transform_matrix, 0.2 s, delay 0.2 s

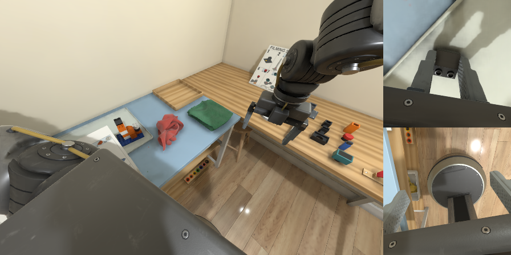R 456 -12 263, 0 0 -100, 0 -100 0, 110. L -87 831 25, 0 0 -100, 95 32 0, 30. Base. Camera 117 43 570, 57 36 -74, 54 -84 0
right matrix: 1.000 0.000 0.000 0.456 0.000 -1.000 0.000 -0.012 0.000 0.000 -1.000 0.263; gripper: 0.110
left matrix: -0.319 0.948 0.002 -0.087 0.948 0.319 0.000 0.831 0.000 0.002 -1.000 0.025; gripper: 0.030
base: 0.000 0.000 0.000

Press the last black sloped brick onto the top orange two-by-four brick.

left matrix: -0.291 0.957 0.002 -0.069 0.957 0.291 0.000 0.819 -0.001 0.002 -1.000 0.048; gripper: 0.000
